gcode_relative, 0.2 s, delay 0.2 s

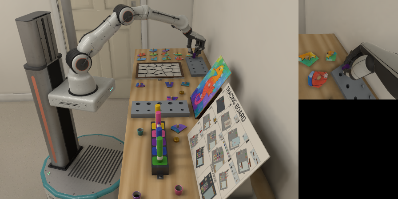R 611 630 53, 2 4 -100, 69 73 5, 15, tips 21 48 177, 34 84 178, 9 83 178, -14 58 93, -30 56 84. Base. Camera 824 -1187 766, -25 82 -52, 96 28 -2

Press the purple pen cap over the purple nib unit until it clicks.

G91 G1 X-0.1 Y-0.1 Z11.3 A0.0 B0.0 C0.0 S0.0
M100 (thumb) 0.1 -1.1 0.1
M100 (ring) 0.1 -0.1 -3.7
M100 (little) 0.4 1.1 -3.2
